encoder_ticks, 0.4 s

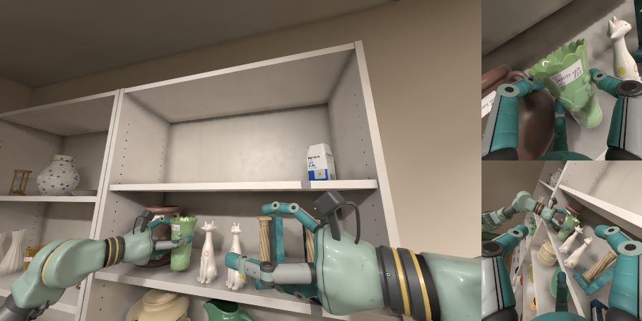R joints 123 41 -80 129 61 -32 173, 392 61 141, 39 92 0, 92 -39 0, 113, tips 0 -65 147, 56 32 147, -56 32 147. L joints 66 61 -16 111 -127 66 -92, 577 342 100, 92 -39 0, -39 -92 0, 59, tips 0 53 146, 26 -21 145, -20 -16 144. Torso joints 500. Camera 108 22 226, 95 24 21, 25 -97 0
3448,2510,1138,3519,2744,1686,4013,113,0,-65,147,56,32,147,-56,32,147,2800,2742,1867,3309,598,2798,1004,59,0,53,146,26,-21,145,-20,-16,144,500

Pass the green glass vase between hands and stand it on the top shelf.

3449,2511,1136,3516,2746,1690,4009,113,0,-65,146,56,32,146,-56,32,146,2593,2893,2100,3404,748,2772,1020,44,0,22,140,19,-1,140,-11,6,135,499
